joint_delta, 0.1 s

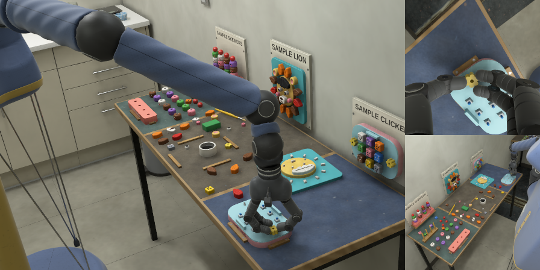R joints 84 96 -123 59 -55 19 -62, 262 -1110 836, 0 0 -100, -52 86 0, 12, tips 0 -21 159, 15 14 161, -15 12 161. Torso joints 822. Base. Camera -620 -1880 1735, 59 67 -45, 71 -70 -11

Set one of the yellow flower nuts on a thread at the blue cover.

R548499457494496497734488t500509496i500493497m500492496 B500500500
